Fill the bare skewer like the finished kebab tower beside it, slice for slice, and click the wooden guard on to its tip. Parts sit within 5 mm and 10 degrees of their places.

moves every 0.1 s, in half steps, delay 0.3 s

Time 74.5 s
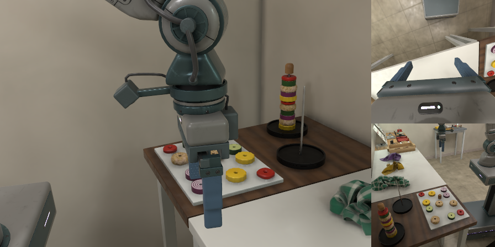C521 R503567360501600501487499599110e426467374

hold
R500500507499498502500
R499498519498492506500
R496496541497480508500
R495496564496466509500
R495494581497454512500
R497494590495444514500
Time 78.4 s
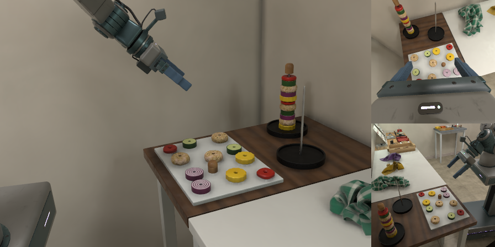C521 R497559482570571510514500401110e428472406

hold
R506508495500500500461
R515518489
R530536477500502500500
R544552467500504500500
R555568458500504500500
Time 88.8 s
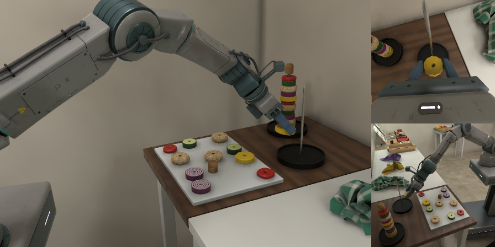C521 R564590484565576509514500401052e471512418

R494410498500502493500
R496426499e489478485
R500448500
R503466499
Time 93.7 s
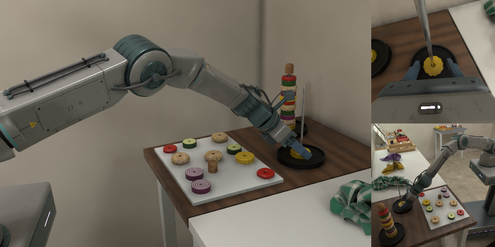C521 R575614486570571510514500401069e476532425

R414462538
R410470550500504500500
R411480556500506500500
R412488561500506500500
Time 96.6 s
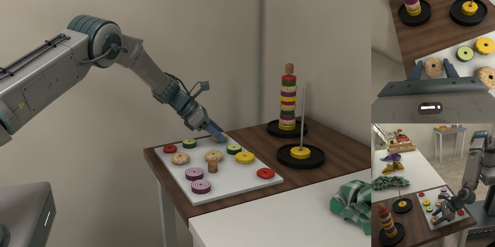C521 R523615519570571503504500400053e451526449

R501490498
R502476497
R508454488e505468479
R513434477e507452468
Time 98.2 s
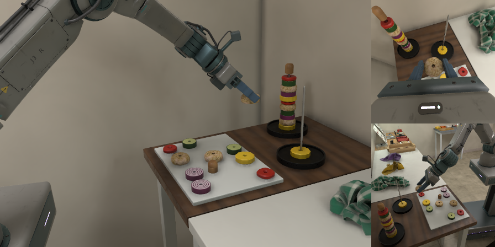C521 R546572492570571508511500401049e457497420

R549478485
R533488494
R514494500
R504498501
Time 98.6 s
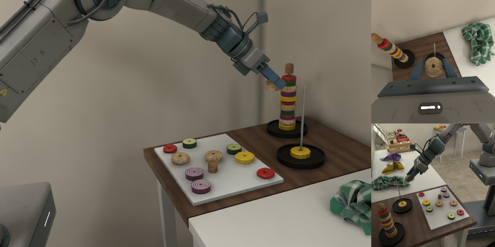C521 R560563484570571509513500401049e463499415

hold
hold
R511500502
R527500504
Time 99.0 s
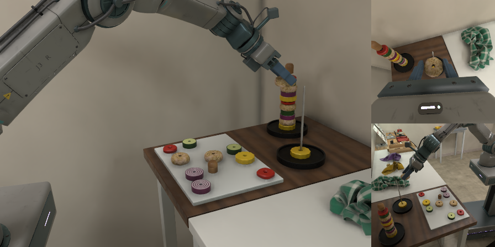C521 R563562484570571510513500401049e464501415

R544500506
R555500508
R549500507
R535504505
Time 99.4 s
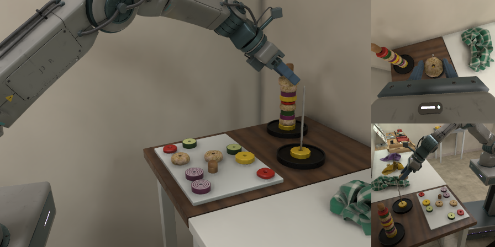C521 R568562485570571509513500401049e467505417

R521504502
R511506502
R503514502
R500524500
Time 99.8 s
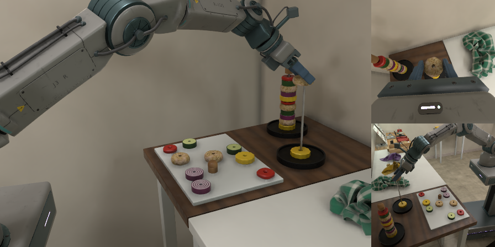C521 R576563486570571509514500401049e471515420

R498536499
R499546497
R498568499
R500586500
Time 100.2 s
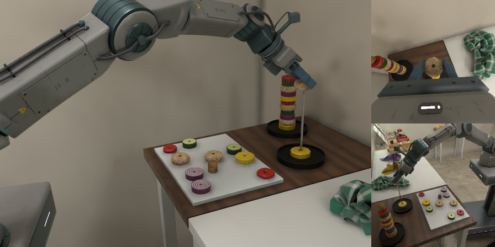C521 R577568486570571510513500401049e472516420

R500600500
R500602500
R500600500e515546510
R498596499
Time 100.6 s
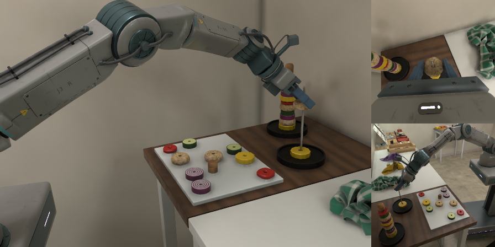C521 R577585486570571509513500401049e474521422

R498582499
R497562501
R500542500
R501526498
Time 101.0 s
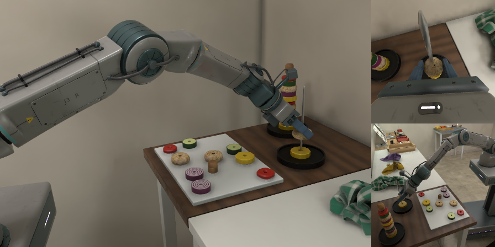C521 R577605486570571509513500401049e476530424

R500512500
hold
hold
R498502499499500502512
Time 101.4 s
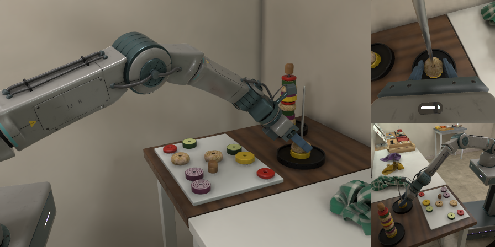C521 R577611486570570509513500401049e476534426

hold
hold
hold
R498498499
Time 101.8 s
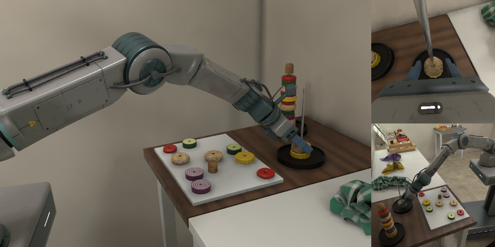C521 R576611486570571509513499401061e476534426

R491494499
R478488497
R456480494
R434474486
R413472479
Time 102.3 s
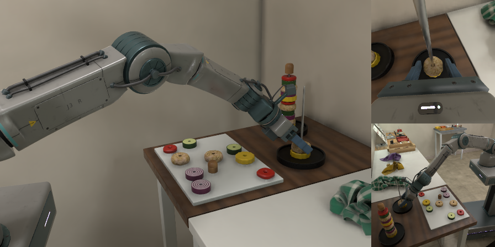C521 R575610486570571509513500401061e475531426

R400476473500504500500
R395482469502512501500
R393486468502520501500
R394490467499524502500
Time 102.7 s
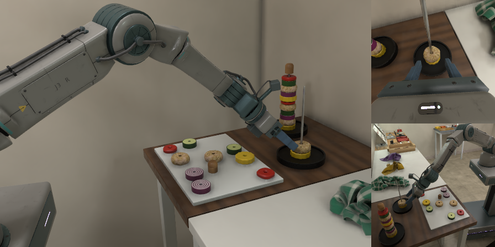C521 R560605483570570509513500401061e465512427

R396494468497528501500
R396498468499530502500
R396502468500530500500
R394504467500530500500
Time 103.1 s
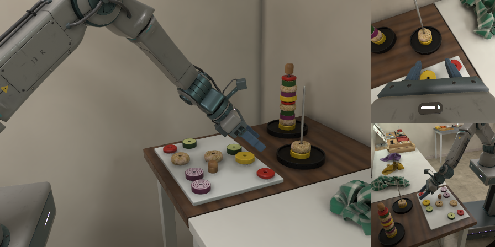C521 R539603476571571500500500400061e452500430

R397506466497528501500
R407508470497520501500
R420510475499514502500
R442508482500508500500
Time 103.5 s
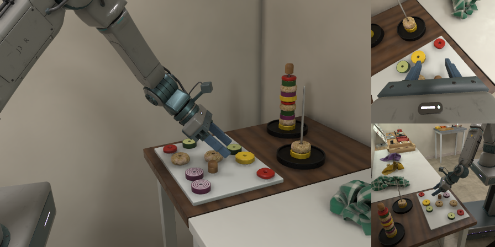C521 R517603469569571486479501402061e441493432

R464506490
R483504496
hold
hold
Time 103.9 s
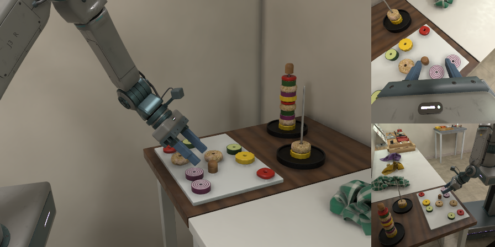C521 R502605464568570479470500404061e436491433

hold
R500508500500500500497
R500520500
R500536500
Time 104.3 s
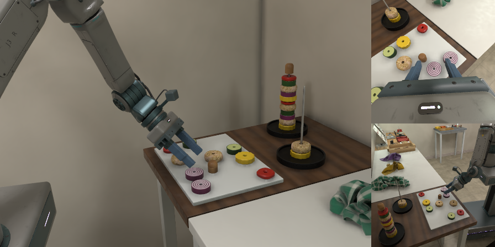C521 R501605464568571479470500405061e436491433

R500546500
R500540500
R500526500
R498512499
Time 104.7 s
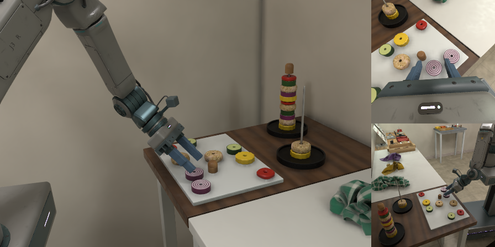C521 R501611464568571479470500405058e437495436

hold
hold
hold
hold
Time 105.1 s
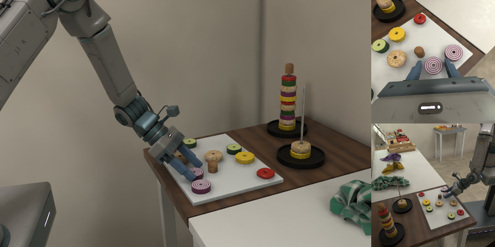C521 R501615464568570479470500405058e438497438

R500500500500500500497
hold
R500500500500500500497
hold
R500498500500500500497
hold
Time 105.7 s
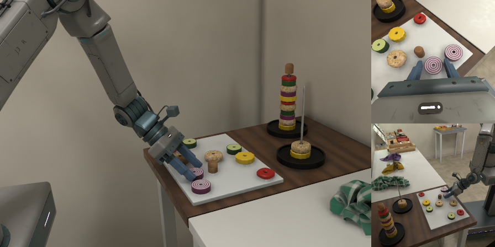C521 R501615464568570479470500405052e438497438

R501500498500500500497
hold
R501500498500500500497
R500500500
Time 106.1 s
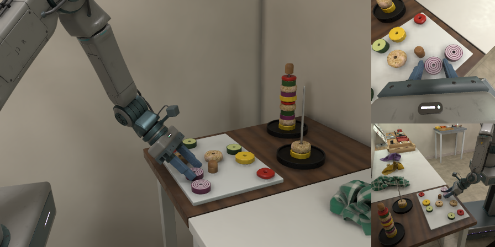C521 R501615464568570479470500405047e438497438

R500498500
R500490500
R503478502
R512456503
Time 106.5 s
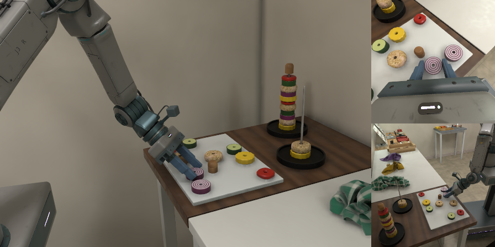C521 R501615464568570479470500404045e438497438

R524438507
R541422514500496500500
R556418521500492500500
R565422525500486500500
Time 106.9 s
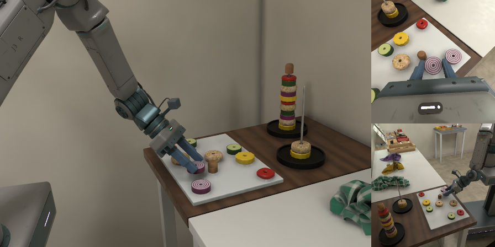C521 R503607465568570479470500404045e437493434

R570426526500482500500
R574430526500478500500
R578434527500476500500
R582438529500474500500
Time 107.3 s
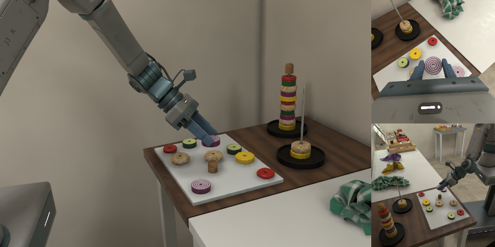C521 R516590470569571485479500402045e439488426

R582440529500476500500
R585444529500476500500
R587448528500478500500
R590452528501480498500
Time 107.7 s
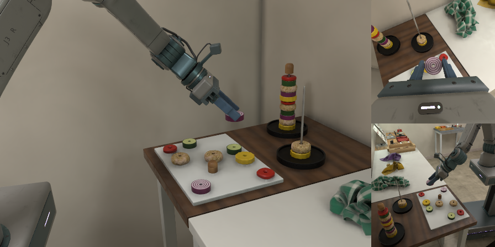C521 R533577476570571497496500400045e445487420

R590454525501482498500
R583464520500488500500
R574472516
R553484512
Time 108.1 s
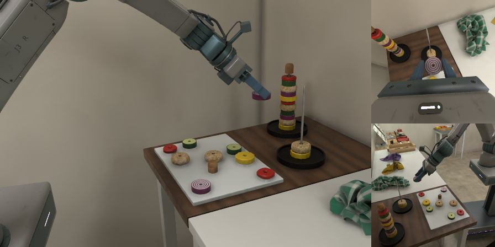C521 R551567482570571508511500401045e455492417

R532492507
R513496502
hold
hold
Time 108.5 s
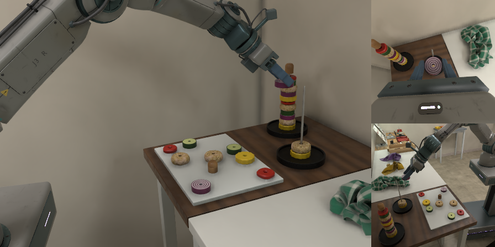C521 R563563484570571509513500401045e462500417

hold
R512500501
R525500503
R542500507
R549500507
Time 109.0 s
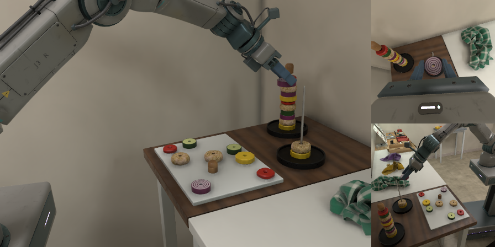C521 R564562484570571509513500401045e463501418

R544502506
R534502504
R518504502
R507508500
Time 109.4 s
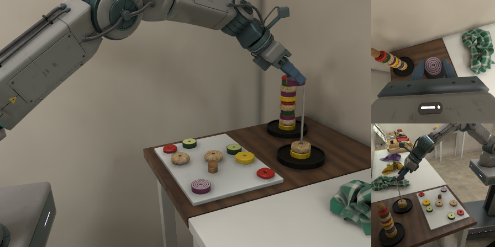C521 R572563485570571509513500401045e469511420

R502516501
R500522500
R500532500
R500542500
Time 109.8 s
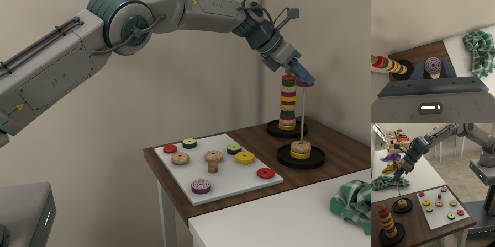C521 R576564486570571509513500401045e470514421

R500562500
R500578500
R498590499
R498594499
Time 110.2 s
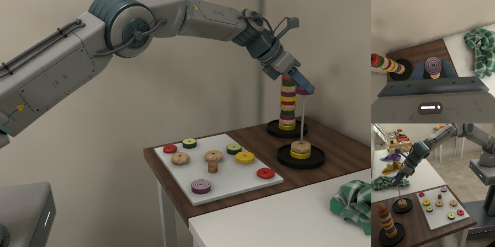C521 R576572486570571509513500401045e471516422

R498592499
R499586502
R500570500
R498554499e509528504
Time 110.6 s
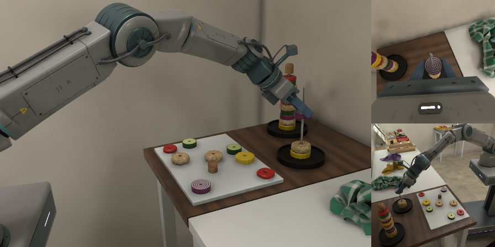C521 R576591486570571509513500401045e472523425

R498536499e506518502
R499524497
R500508500500498500500
R500504500
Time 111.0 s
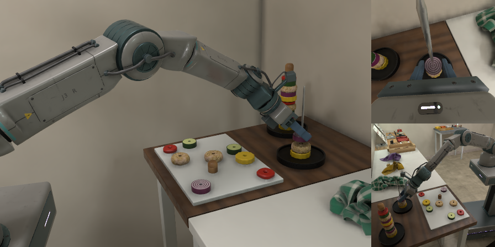C521 R576604486570571509513500401045e474529427

hold
hold
R500504500500500500516
hold
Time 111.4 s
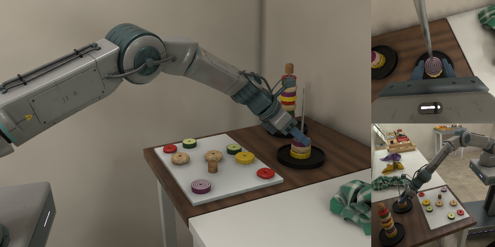C521 R576606486570571510514500401045e474529427

hold
hold
R493498500
R484496499
R463492501
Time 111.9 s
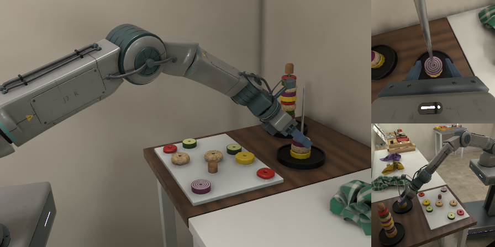C521 R576607486570571510514500401061e474529427

R438488506
R415488515
R399488523500502500500
R393490529500506500500
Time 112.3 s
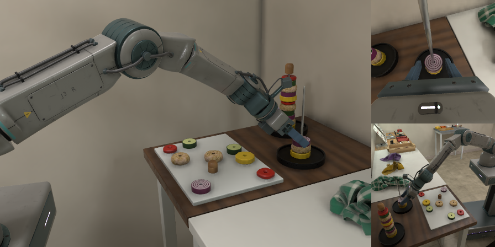C521 R570606486570571510514500401061e470522428

R393494533499510502500
R395496537499514502500
R396498538500516500500
R397498541500516500500
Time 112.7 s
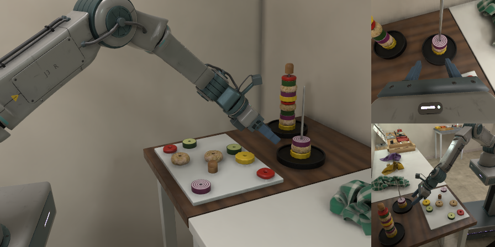C521 R549603491571570508511500401061e456510436

R397500541500518500500
R399502542500518500500
R399504545500516500500
R405506544500514500500
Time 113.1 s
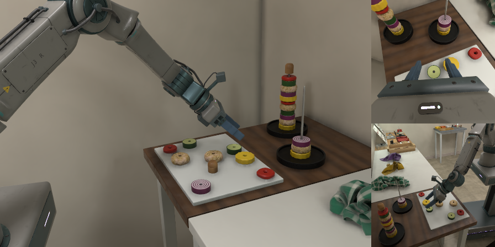C521 R528603499571571500500500400061e444507443

R414506538500510500500
R434506530499506502500
R456506518
R479504510
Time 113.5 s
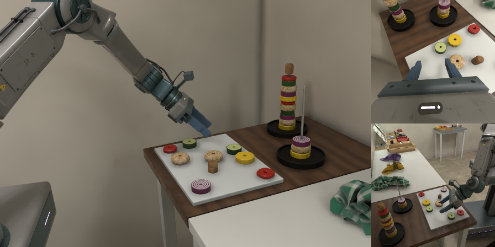C521 R507604508571571493489501401061e434509450

R491502503
hold
R500500500
hold
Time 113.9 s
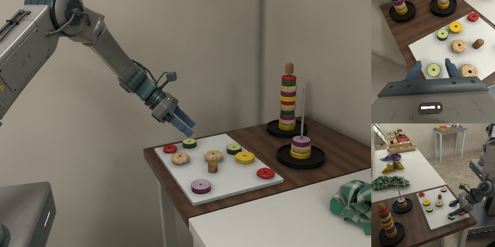C521 R499605512570571491487500401061e432510452

R500504500500500500497
R500512500500500500496
R500526500
R500542500500500500497
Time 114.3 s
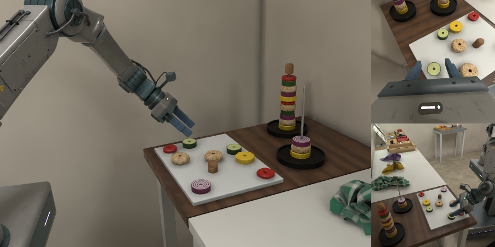C521 R498605512570571491487500401058e432510452

R501544498
R501534498501500498497
R500518500
R500506500500500500497
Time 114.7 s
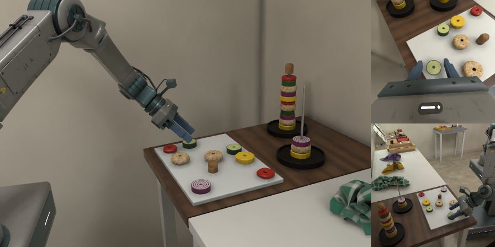C521 R498613512570571491487500401054e432514454

hold
R501500498500500500497
hold
R500500500500500500497
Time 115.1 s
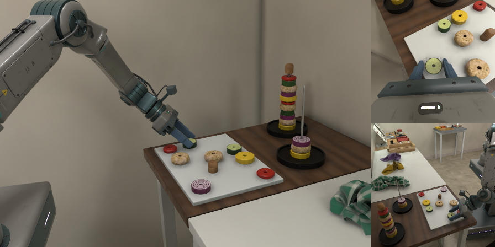C521 R499615512570571491487500401048e432516455

hold
R500500500500500500497
R501494498
R501482498
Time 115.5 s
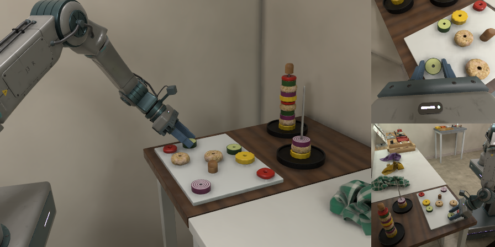C521 R499615512570571491487500401043e432516455

R507464493
R519442486
R536428476
R551420467500496500500
R563420461500492500500
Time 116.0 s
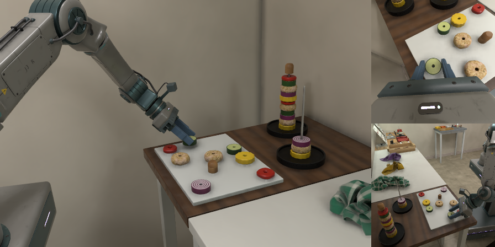C521 R500610511570571491487500401042e433511452

R568424457500490500500
R573428458500488500500
R575434457500486500500
R580438458500486500500
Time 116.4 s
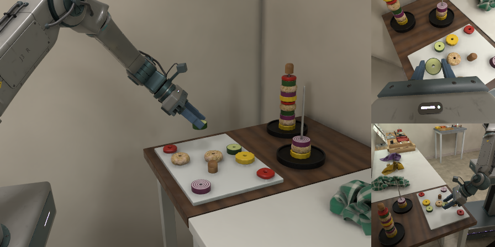C521 R511594504570571494491500400042e437501442

R583440457500486500500
R586442459500486500500
R588446461500486500500
R591450463500488500500
